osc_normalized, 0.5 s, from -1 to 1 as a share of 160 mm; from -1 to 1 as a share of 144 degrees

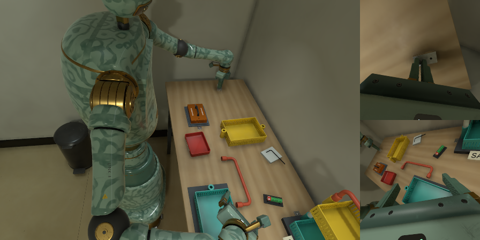R 449 -417 176, 42 68 -61, 68 -68 -29, 110. L 531 434 31, 1 -2 -100, 58 81 -1, 7. Base. Camera 204 -670 861, 5 68 -73, 100 -1 7

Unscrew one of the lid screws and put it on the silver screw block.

[0.000, 0.000, 0.000, 0.000, 0.000, 0.000, -1.00, -0.002, -0.003, -0.036, 0.000, 0.000, 0.000, 1.00, 0.000, 0.000, 0.000]
